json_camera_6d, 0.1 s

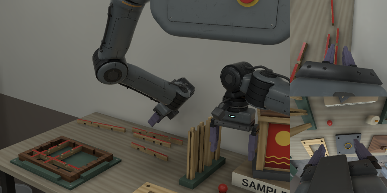R 236 147 1100, 0 95 31, 86 16 -48, 94. L 38 94 1589, -47 57 67, 62 -33 71, 27. Base. Camera 660, 0 -95 -31
{"right": {"position": [0.236, 0.147, 1.100], "rotation": [0.506, -0.269, 0.819, 0.862, 0.159, -0.481], "gripper": 0.094}, "left": {"position": [0.038, 0.094, 1.589], "rotation": [-0.630, -0.751, 0.199, 0.619, -0.330, 0.713], "gripper": 0.027}, "base": [0.000, 0.000, 0.000]}

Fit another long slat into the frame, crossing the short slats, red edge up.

{"right": {"position": [0.237, 0.147, 1.100], "rotation": [0.506, -0.269, 0.819, 0.862, 0.159, -0.481], "gripper": 0.094}, "left": {"position": [0.025, 0.112, 1.606], "rotation": [-0.630, -0.751, 0.198, 0.619, -0.331, 0.713], "gripper": 0.027}, "base": [0.000, 0.000, 0.000]}
